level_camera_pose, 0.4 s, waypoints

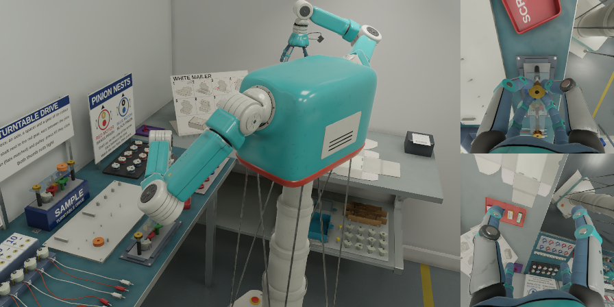R 292 486 1756, -2 100 0, -71 -1 -70, 126, tips 0 -73 123, 72 0 123, 0 72 123, -72 0 123. L -189 819 1227, 1 100 0, 89 -1 45, 20, tips 0 17 122, 17 0 122, 0 -16 122, -16 0 122. Base. Camera 925, 2 46 89, 100 -5 0
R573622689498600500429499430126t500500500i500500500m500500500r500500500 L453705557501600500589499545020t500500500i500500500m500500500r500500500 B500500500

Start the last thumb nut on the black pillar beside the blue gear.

R573622689500600500429500430126 L453709557501600500589499545005t500486492i479501488m500522487r520501488
